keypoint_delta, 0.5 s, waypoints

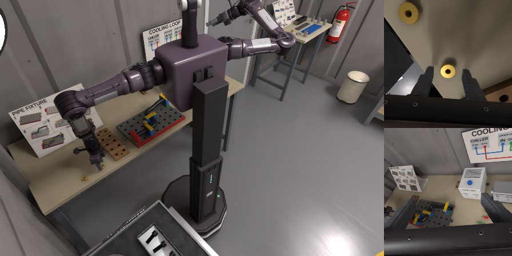R 118 559 1463, -85 50 16, 36 33 87, 110. L -511 1093 817, 0 100 0, -17 0 98, 48. Base. Camera 1126, 0 70 71, 100 0 0

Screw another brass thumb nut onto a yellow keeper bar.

R500500500 L501516500499500500499500500 B500500500
